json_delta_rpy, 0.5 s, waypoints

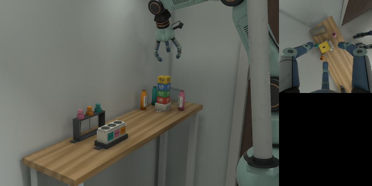R 515 -59 283, 11 -43 -90, -67 64 -39, 75, tips 0 -45 147, 40 23 147, -40 23 147. Camera -473 1055 480, 70 -66 -25, -68 -73 3

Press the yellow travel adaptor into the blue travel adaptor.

{"arm": {"position": {"x": -42.3, "y": 12.9, "z": 38.3}, "rotation": {"roll": 0.0, "pitch": 0.3, "yaw": -0.1}, "grip": 1.00, "thumb": {"thumb_x": 0.0, "thumb_y": -37.8, "thumb_z": -0.5}, "index": {"index_x": 31.3, "index_y": 18.1, "index_z": -0.7}, "middle": {"middle_x": -31.1, "middle_y": 18.1, "middle_z": -0.7}}}
